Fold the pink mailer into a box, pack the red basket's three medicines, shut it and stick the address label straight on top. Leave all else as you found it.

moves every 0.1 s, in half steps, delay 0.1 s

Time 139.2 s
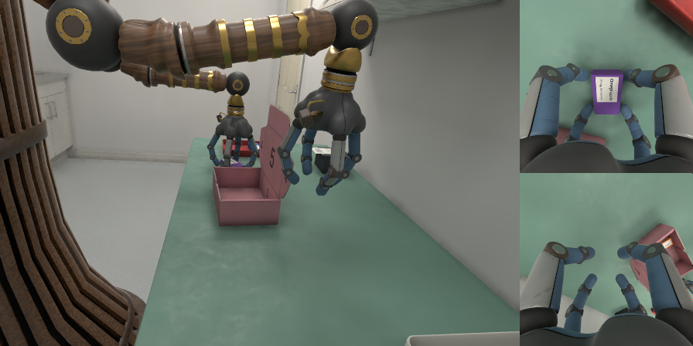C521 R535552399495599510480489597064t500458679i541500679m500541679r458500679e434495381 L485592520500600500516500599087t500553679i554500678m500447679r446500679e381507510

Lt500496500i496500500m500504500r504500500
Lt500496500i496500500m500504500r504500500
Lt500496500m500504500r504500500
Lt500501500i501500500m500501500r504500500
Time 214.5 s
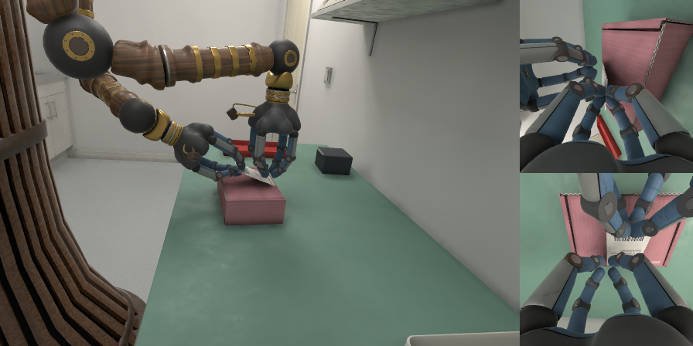C521 R514568447500600500554501584016t500482679i518500679m500518679r482500679e420501399 L492570449586546523487563423003t500510678i512499676m501488676r490499677e364508506

R493522534 L493514497503500493500
R494524526
R496524516
R496522505
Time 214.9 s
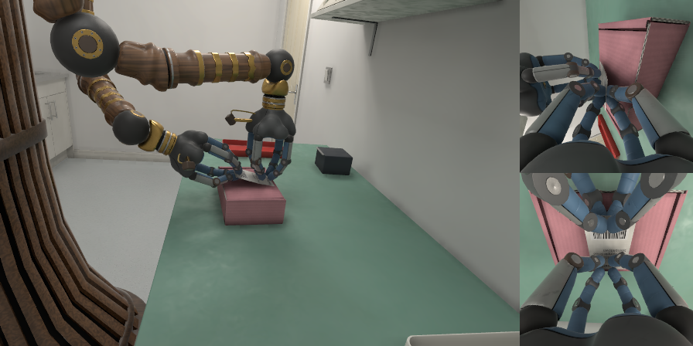C521 R513573454500600500554500584016t500482679i518500679m500518679r482500679e422500402 L491573449588541524490565424003t500510678i512499676m501488676r490499677e365508506

R496518500
R496516499
R496516499 Li493501496m499507496r511501494
Rr499501501 Lt500492495i491501495m499509495r512501493
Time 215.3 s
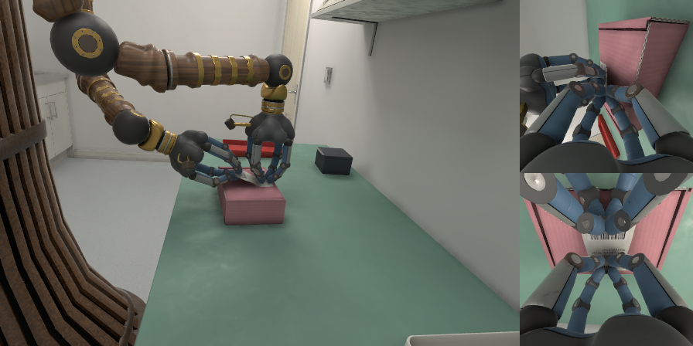C521 R513575454500600500554500584015t500482679i517500679m500517678r483500678e422500402 L491573449588541524490565424003t500510678i512499676m501488676r490499677e365508506

Rm500501501 Lt500491495i490501494m499511494r514501492
Lt500491494i489501493m500511493r515501491
Rm499502501r498501501 Lt500493496i492500495m500508495r511501493
Lt500498499i497500499m500503499r504500498
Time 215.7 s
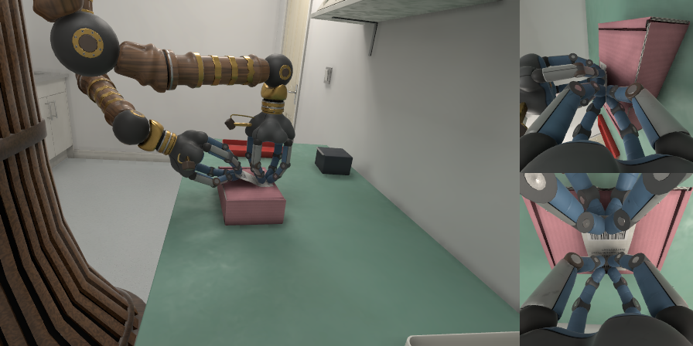C521 R513575454500600500554500584015t500483679i517500679m501517678r483499678e422500402 L491573449588541524490565424002t500510677i512500675m501488676r490499677e365508506

Rm499502502 Lt500501500i501500500m500499500r499500500
Rt500499500r498502502 Lm500499500
Ri501500501r497502502 Lt500503500i500500501m500498500r497500500
Rm499503502 Lt500504501i500500502m499499502r497500501
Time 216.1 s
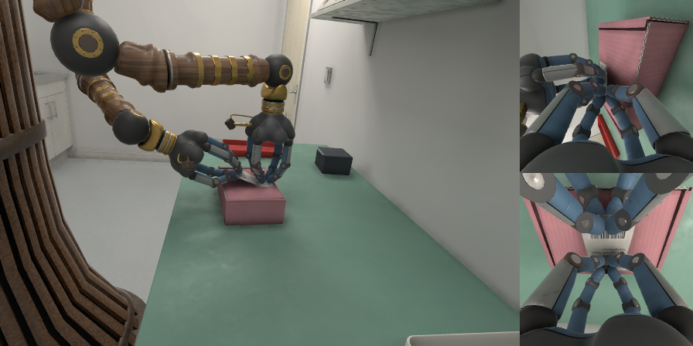C521 R513575454500600500554500584015t500482679i517500679m501516678r483499678e422500402 L491573449588541524490565424005t500511678i513499676m501486676r489500677e365508506

Li501500502r496500501
Rm498504502 Lt500506502i504500502m499497502r493500502
Rr496503502 L498494499t500511501i510501501m500491501r488499502
Rm498505502 L501492498t500511501r486499502
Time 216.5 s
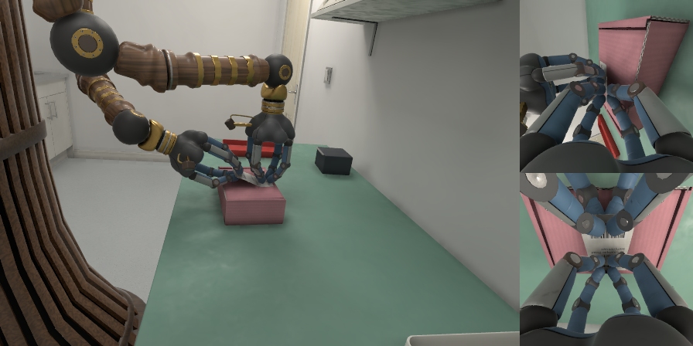C521 R513575454501600500554499584015t500482679i517500679m501516678r483499678e422500402 L491573449588541524490565424010t500514678i516499678m500484679r487501677e365508506

Rm498505503 L499492497t500511501r484497502
Rt500500501m498506503r495503503 L495492496t500511502i503500500r484495504
Ri502502501r495503503 L495494496t500508502r494498502
L493496495t500504501r499500501
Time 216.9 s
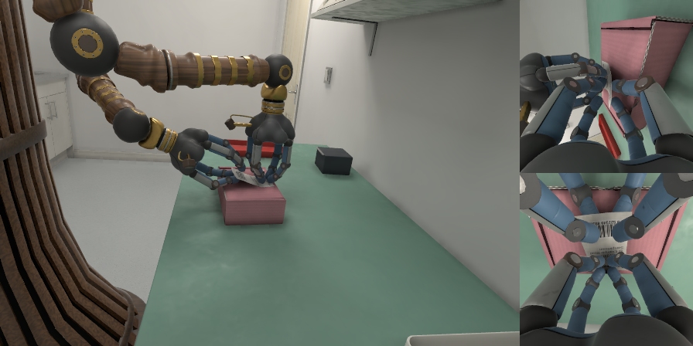C521 R513576454500600500554500584014t500483679i517499679m501516678r483500678e422500402 L491571449588541524491565424030t500526679i523500679m500476679r473499678e364508506

Ri503503501m497506503 L490498494t500497499i495500498m500506497r504501498
Rm497507503 L486498492t500490495i488500494m500513493r512501494
Rr494502503 L480496492t500483492i481500490m500519489r519501490
L475496492
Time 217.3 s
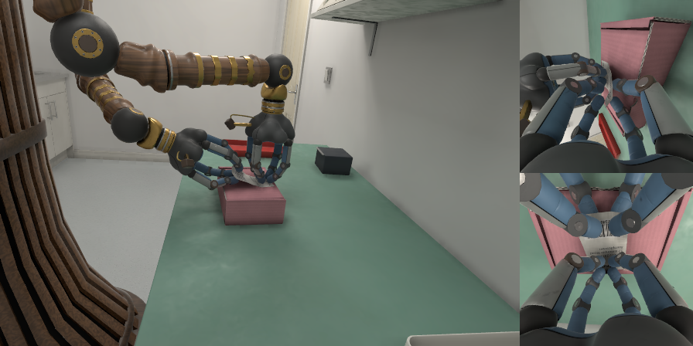C521 R513575454500600500554500584014t500483679i518501679m500516678r484500678e422500402 L490571449588541525491565424023t500527679i516500675m500484675r478499676e364508506

Rt500498501r493502504 L471496493i492500496m500508496r511502494
Ri502500501m499507504 L471496493t500491496i497498499m501503500r507505497
Rm499507504 L467496491t500495497i500498501m501500501r504505498
Rt500497501r493501503 L471496493t500497499i502498502m501498502r501504500
